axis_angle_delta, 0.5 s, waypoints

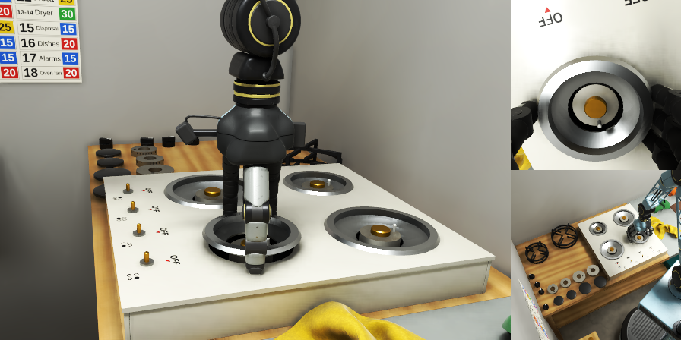R 508 -245 83, 1 0 -100, 58 82 1, 131, tips 0 -79 176, 30 70 178, 0 76 178, -30 70 179. Camera 110 -737 365, 60 74 -30, 78 -62 4

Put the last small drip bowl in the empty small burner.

position: 0.0 0.0 -0.1; rotation: -1.00 0.04 -0.08 0.1; gripper: 14.1; thumb: 0.0 -0.6 0.0; index: 0.0 0.8 0.0; middle: 0.0 0.6 0.0; ring: 0.0 0.8 0.0
